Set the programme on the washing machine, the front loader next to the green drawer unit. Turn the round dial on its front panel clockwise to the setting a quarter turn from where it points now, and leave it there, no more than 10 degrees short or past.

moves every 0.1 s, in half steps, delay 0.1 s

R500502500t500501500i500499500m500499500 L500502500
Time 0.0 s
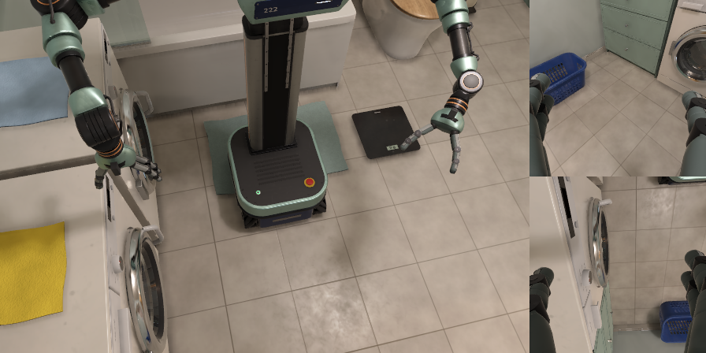C562 R414744379500600500598500521126t500425646i512574647m488574647e385671451 L619765408451538422418509556126t500575645i512426647m488426647e634712526

R494506494497496499500t500509500i500491500m500491500
R485516484491492496500t500512500i500488500m500488500
R476522470485484495500t500511500i500489500m500489500e497454495
R471526462481480496500i500499500m500499500e500464493
R471526455475476495500t500504502i500496501m500496501e502480492
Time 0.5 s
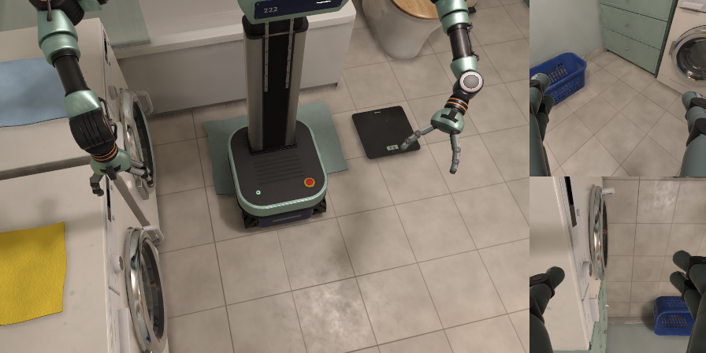C562 R410748373503600491595500531106t500438646i512562647m488562647e385666450 L619765408451538422418509556126t500575645i512426647m488426647e634713526

R473524453473472496500t500497499i500497499m500497499e500494500
R477520453473470496500t500500499i500497499m500497499e499506506
R481516455471472495500t500502499i500498499m500498499e499518503 L499502503
R485510455470474498500t500507501i500495501m500495501e498520508
R489506457468474499500t500517501i500487501m500487501
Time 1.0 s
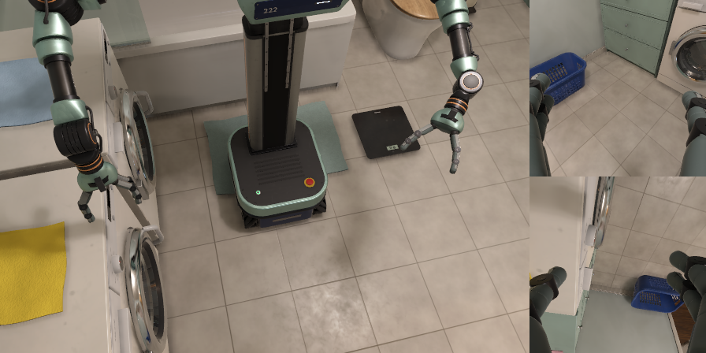C562 R404752360513594467584508554097t500442646i512556647m488556647e385667451 L619765408451538422418509556126t500575645i512426647m488426647e634712526

R492504458468474499500t500502500i500498500m500498500
R491500460468476502500t500496499i500504499m500504499
R492500462467476504500
R493498467467478507500
R492498469465482508500
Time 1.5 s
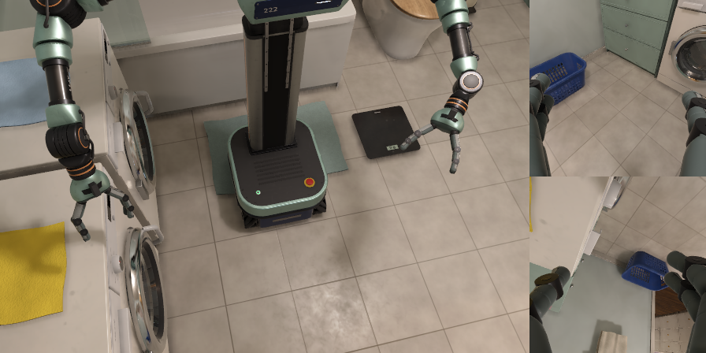C562 R403752350519583448571525565099t500441646i512557646m488557646e385670453 L619765408451538422418509556126t500575645i512426647m488426647e634712526

R490496473464484511500
R491496475464484511500e502480492
R489496479465486515500e501488494
R488496484467490519500e499496498
R488496489468494520500
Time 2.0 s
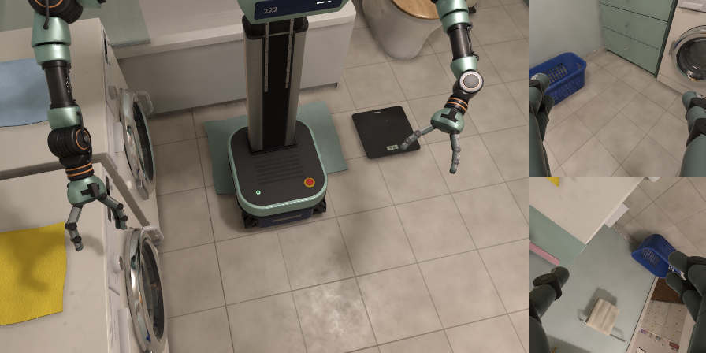C562 R400750344518566427558553562099t500441646i512557646m488557646e385666451 L619765408451538422418509556126t500575645i512426647m488426647e634712526

R488498493469496522500e498510508
R489498498474498522500e497524518
R488500500476500522500e498540530
R491500501477500524500e499552536
R493504504476502530500
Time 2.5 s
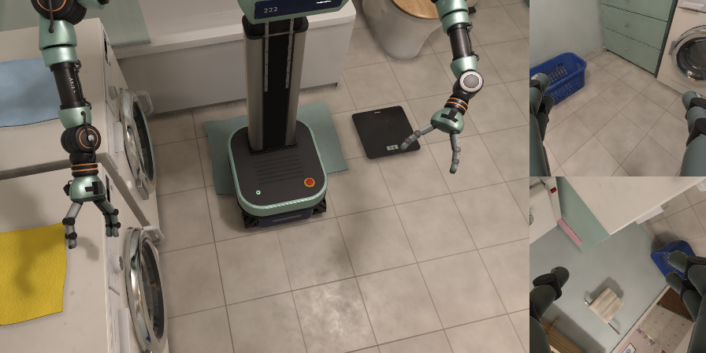C562 R396749342506548413543578546099t500441646i512557646m488557646e384673457 L619765408451538422418509556126t500575645i512426647m488426647e634712526

R493504504478504533500
R497504507480506536500
R500504504483508537500
R503504505485510536500
R507504503488512536500
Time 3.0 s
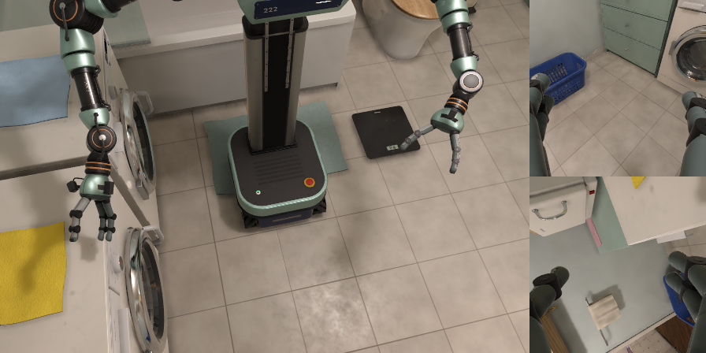C562 R395749343489534407521592532099t500441646i512557646m488557646e388691466 L619765408451538422418509556126t500575645i512426647m488426647e634712526

R509502504490514537500
R513502501493516538500
R513500501496518538500
R513502499499520536500
R513502499503520534500
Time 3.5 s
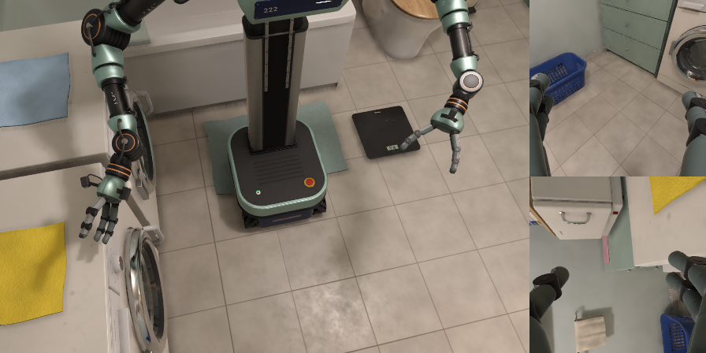C562 R398749343464522409492596527099t500441646i512557646m488557646e399711470 L619765408451538422418509556126t500575645i512426647m488426647e634712526

R515502498506522532500
R514502496508524531500
R517504496512524530500
R517506496516524528500
R517506496517526527500
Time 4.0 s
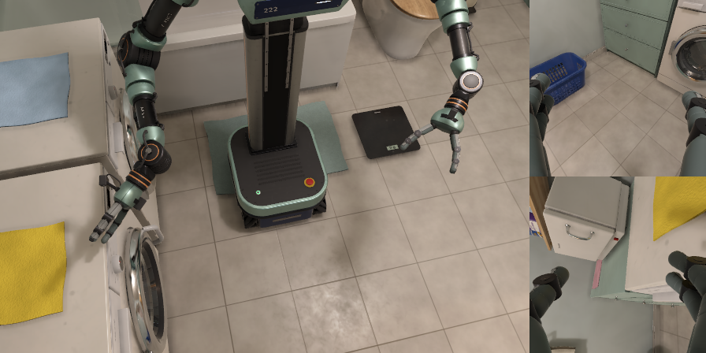C562 R401750343443518420475589538099t500441646i512557646m488557646e418728466 L619765408451539422418509556126t500575645i512426647m488426647e634712526

R516508499518526524500
R519512500521526522500
R521514499522526519500
R523514499525526520500
R524516501526524519500
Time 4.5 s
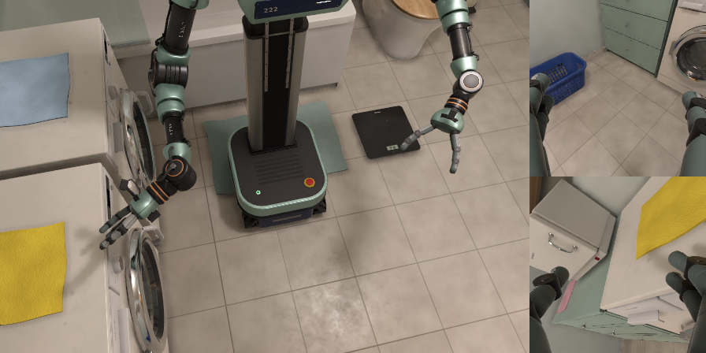C562 R406752343423518439470574560099t500441646i512557646m488557646e438736456 L619765408451538422418509556126t500575645i512426647m488426647e634712526

R527516502525524517500
R527516502525524517500
R528516503526524519500
R528516503526522519500
R529516505527520520500
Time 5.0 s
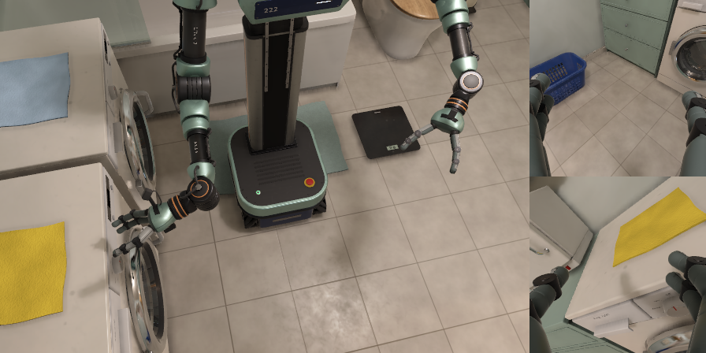C562 R413756343409516461474552581099t500441646i512557646m488557646e454735444 L619765408451538422418509556126t500575645i512426647m488426647e634712526

R529514505526520522500
R526514507524518523500
R521510508521516522500
R514508507517512520500
R509506506512508516500
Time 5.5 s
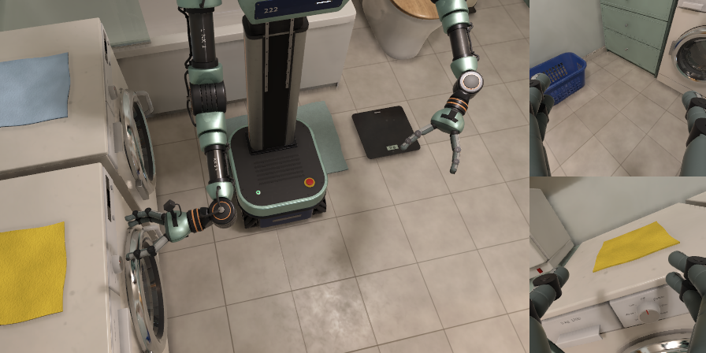C562 R419758345403504477479530593099t500441646i512557646m488557646e464730433 L619765408451538422418509556126t500575645i512426647m488426647e634712526

R506506506506504510500
hold
hold
R497500502500500500500
hold
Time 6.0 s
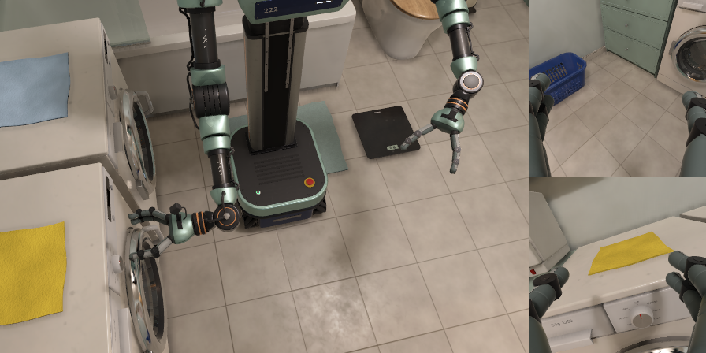C562 R420759346402500479480526594099t500441646i512557646m488557646e465729431 L619765408451538422418509556126t500575645i512426647m488426647e634712526

R498502501
R500508500e500504500 L500506500
R500518500e500516500 L500516500e500516500
R498530501e500530500 L499530503e501528502
R498542501e500540500 L499542503e500538500
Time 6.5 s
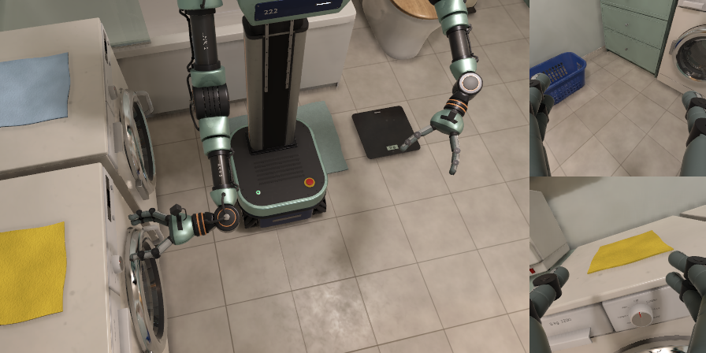C562 R419763346402500479480526594099t500441646i512557646m488557646e465732430 L619770408451538422418509556126t500575645i512426647m488426647e634716526

R498550501e501542497 L499550503e497548499
R499558503e501542494 L498558501e492556498
R501552502e502542496 L498552501e494550499
R500546500e502542499 L498546501e499544498
R498542501e500544500 L499542503e503542501
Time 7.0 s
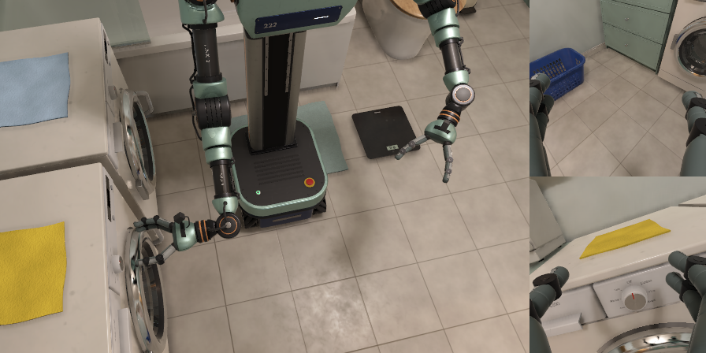C562 R420775346402500479480526594099t500441646i512557646m488557646e466743430 L619782408451538422418509556126t500575645i512426647m488426647e633728525

R498544501e500544500 L499544503e500542500
R498542501e499544503 L498542501e503540501
R498544501e499544503 L498542501e502542499
R499544503e500544500 L500542500e502542499
R499546503e500544500 L501544502e500542500
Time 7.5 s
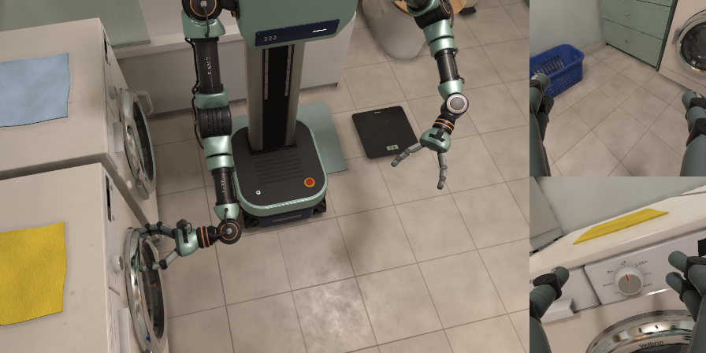C562 R419786346402500479480526594099t500441646i512557646m488557646e466754430 L619792408451538422418509556126t500575645i512426647m488426647e633739525

R500542500e500544500 L498544501e501542502
R500542500e500544500 L498542501e503542501
R498544501e500544500 L498544501e500542500
R499546503e500544500 L501544502e500542500
R498544501e499544503 L499542503e503540501
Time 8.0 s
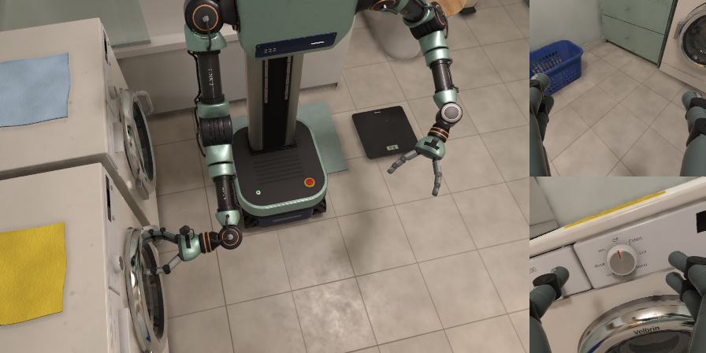C562 R419798346402500479480526594099t500441646i512557646m488557646e466765430 L619805408451538422418509556126t500575645i512426647m488426647e633751525

R500534500e499546506 L498534501e508532502
R498522501e497538507 L498522501e508522502
Re499520506
hold
hold
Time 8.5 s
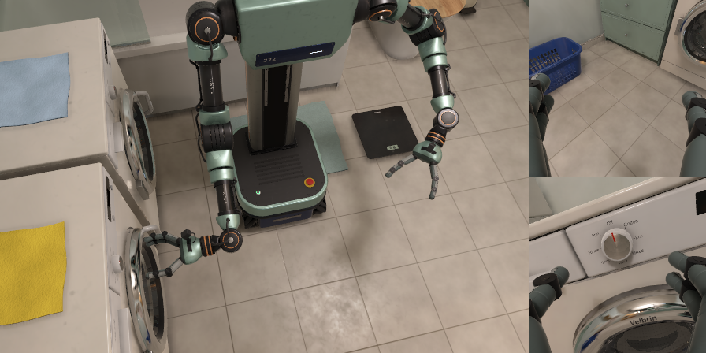C562 R419802346402500479480526594099t500441646i512557646m488557646e465772431 L619808408451539422418509556126t500575645i512426647m488426647e634755526

hold
R496502500t500501500i500498500m500498500
R476502496t500510500i500490500m500490500
R453500490t500513500i500487500m500487500
R433500484500502500500t500510500i500487500m500487500
R424500485t500506499i500487500m500487500
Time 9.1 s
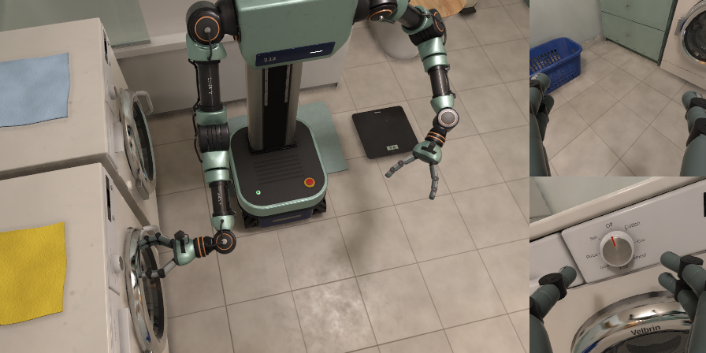C562 R409801343402500480480526595074t500453646i512544646m488544646e461771428 L619808408451538422418509556126t500575645i512426647m488426647e634755526

R435500487t500503500i500488500m500488500
R451500491t500504500i500488500m500488500
R468500494t500507500i500488500m500488500
R482502497t500509500i500490500m500490500
Rt500512500i500495500m500495500
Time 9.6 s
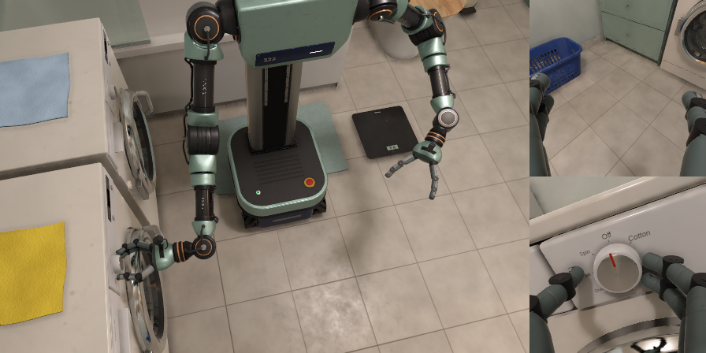C562 R400801341402500480481526595052t500460645i512529646m488529646e455768425 L619808408451538422418509556126t500575645i512426647m488426647e634756526

R497502499t500512500i500501500m500501500
Rt500501500i500498500m500498500
Rt500507498i500490498m500490498
Rt500516495i500482495m500482495
R498500501496500498500t500523492i500479494m500479494
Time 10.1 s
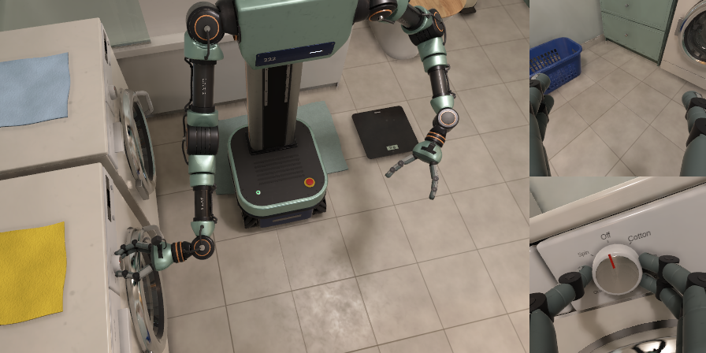C562 R399801341402500480481526595042t500468645i512527646m488527646e455768425 L619808408451538422418509556126t500575645i512426647m488426647e634756526

R500500500478500495500t500522493i500481494m500481494
R500500500454500491500t500523492i500480494m500480494
R500500500424500485500t500522493
R500500500402500480500t500521494i500481495m500480495
R500500500392500479500m500481495
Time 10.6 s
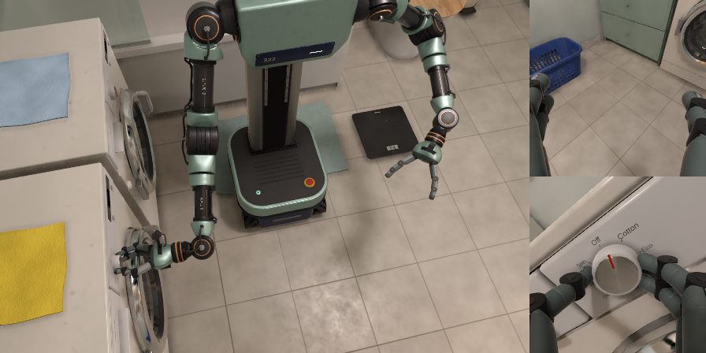C562 R399801341402500480486569571041t500469645i512526646m488526646e455768425 L619808408451538422418509556126t500575645i512426647m488426647e634756526

R500500500389500479500t500520494
R500500500391500477500
R500500500393498478500t500519494i500482495m500482495
R498500501411500483500
R498500501439500489500t500519495i500483495
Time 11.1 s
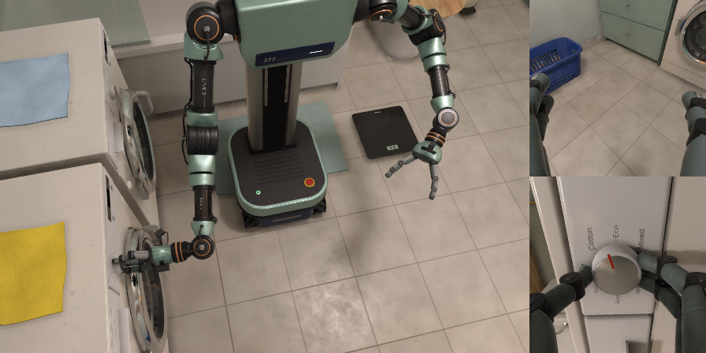C562 R399801341402501480503599489041t500469645i512526646m488526646e455768425 L619808408451538422418509556126t500575645i512426647m488426647e634756526

R498498501466500495500
R498498501487500499500
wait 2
R501498502t500509498i500491498m500491498
R504498502t500499500i500499500m500499500
R515498505t500498500i500501500m500501500
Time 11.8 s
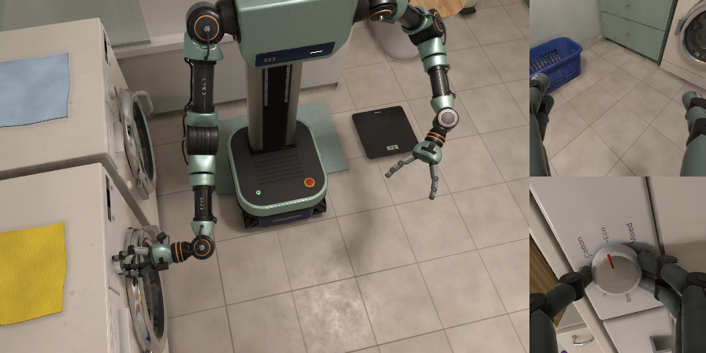C562 R399801341402501480506597475042t500468645i512527646m488527646e455768425 L619808408451539422418509556126t500575645i512426647m488426647e634756526

R531500508t500497500i500502500m500502500 L501502502
R559502514t500496500i500503500m500503500
R578502519t500492500i500509500m500510500
R587504520t500485500i500517500m500518500
R578502519t500478501i500524500m500524500
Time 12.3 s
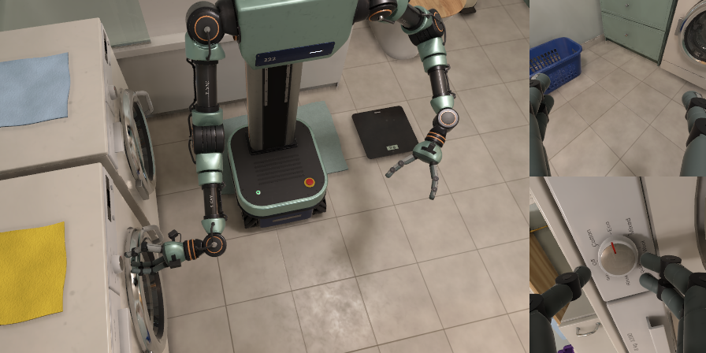C562 R414801344402500480505596474061t500459645i512537647m488537647e463771429 L619808408451538422418509556126t500575645i512426647m488426647e634756526

R562502515t500481500i500521499m500521499
R537502510t500489499i500514499m500513499
R518502505t500496499
Rt500499500
R498502501i500501500
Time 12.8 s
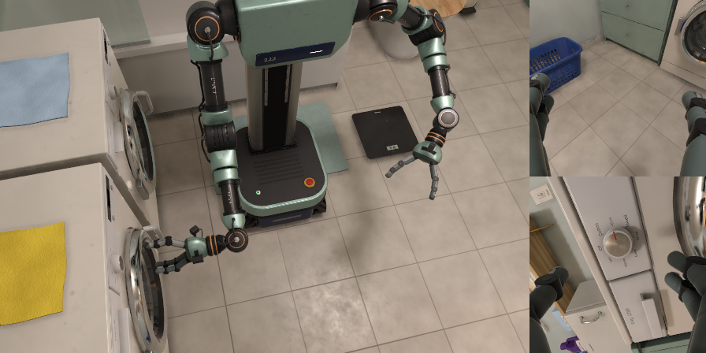C562 R424801346402500480505596474099t500441645i512558646m488557646e468772430 L619808408451538422418509556126t500575645i512426647m488426647e634756526

hold
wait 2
R498502501
R498504501
hold
hold
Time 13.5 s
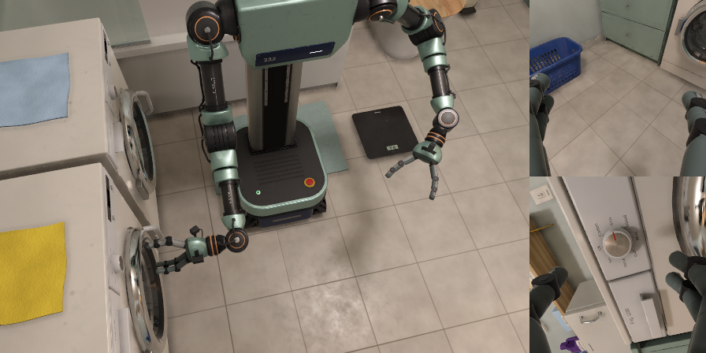C562 R424801346402500480505597474100t500440645i512558646m488557646e468772430 L619808408451538422418509556126t500575645i512426647m488426647e634756526

hold
hold
hold
hold
hold
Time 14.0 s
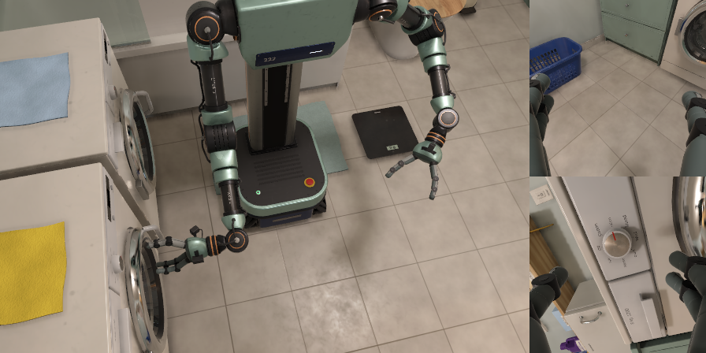C562 R424801346402500480505596474100t500440645i512558646m488557646e468772430 L619808408451538422418509556126t500575645i512426647m488426647e634756526

hold
hold
hold
hold
hold
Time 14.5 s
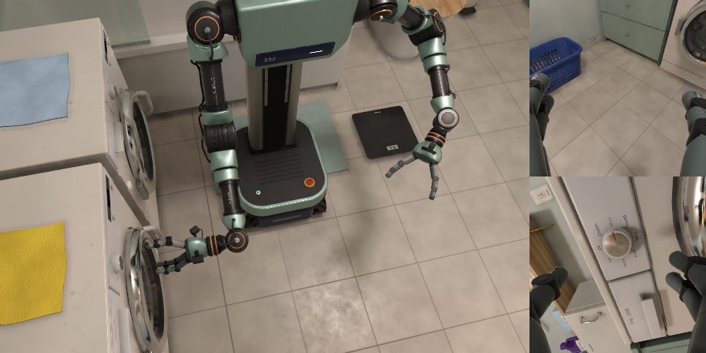C562 R424801346402500480505596474100t500440645i512558646m488557646e468772430 L619808408451538422418509556126t500575645i512426647m488426647e634756526

done
